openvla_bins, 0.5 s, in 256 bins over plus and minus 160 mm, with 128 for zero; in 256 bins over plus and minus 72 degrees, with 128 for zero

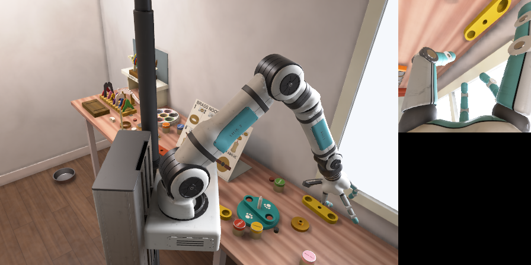R 540 252 1179, 43 67 61, 80 -60 10, 69, tips 0 -42 146, 112 -37 129, 25 34 147, -25 34 146, -113 -37 129. Base. Camera 1004, 4 -85 -52

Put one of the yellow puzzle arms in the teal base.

99 149 205 115 104 149 112 128 128 128 128 128 128 128 128 128 128 128 128 128 128 128 128 128 128
